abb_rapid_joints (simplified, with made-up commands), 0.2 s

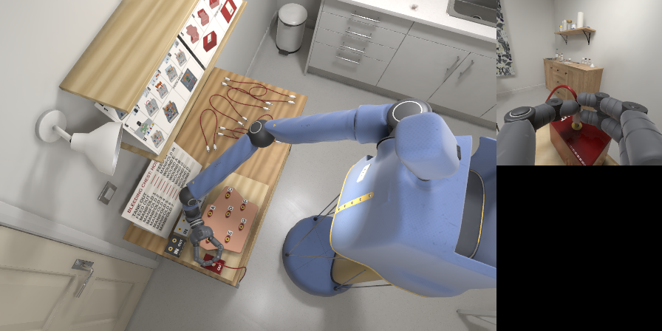R joints 60 -3 -96 53 -53 59 103, 581 377 939, -70 69 -15, 70 71 1, 0, tips 0 -12 159, 15 6 160, -15 12 161. Torso joints 909. Base. Camera 374 444 2438, 14 -35 -93, -93 -36 0
MoveAbsJ [60.2,-2.6,-96.1,52.9,-52.6,59.4,103.3], v10, fine, tool0;
g_MoveTo 0.0;
Set_thumb [0.0,-12.4,158.9];
Set_index [15.2,5.6,160.1];
Set_middle [-15.2,11.9,161.1];
Set_torso [908.9];
Set_base [0.0,0.0,0.0];

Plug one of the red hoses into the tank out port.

MoveAbsJ [60.0,-2.9,-96.3,52.4,-52.5,59.4,103.2], v30, fine, tool0;
Set_thumb [0.0,0.3,150.9];
Set_index [15.2,-1.8,155.2];
Set_middle [-15.2,-1.1,154.0];
